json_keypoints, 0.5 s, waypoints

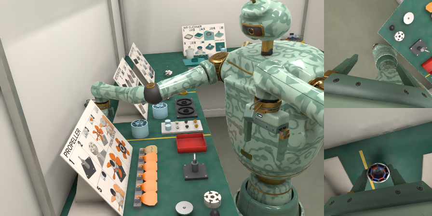R 533 -572 49, 0 0 -100, -48 -88 0, 57. L 292 191 260, 0 0 -100, 0 -100 0, 110. Base. Camera 844 658 716, -41 -81 -42, -87 48 -7
{"right": {"points": [533.2, -572.4, 169.5, 551.8, -538.5, 49.6, 515.2, -606.3, 49.4]}, "left": {"points": [291.9, 191.1, 380.1, 291.6, 126.0, 260.1, 291.6, 256.0, 260.1]}, "base": [0.0, 0.0, 0.000]}

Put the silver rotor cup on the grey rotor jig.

{"right": {"points": [454.8, -539.7, 239.2, 471.7, -511.1, 119.1, 437.8, -569.0, 119.3]}, "left": {"points": [291.6, 191.3, 380.1, 291.4, 126.2, 260.2, 291.4, 256.2, 260.0]}, "base": [0.2, 0.0, 0.000]}
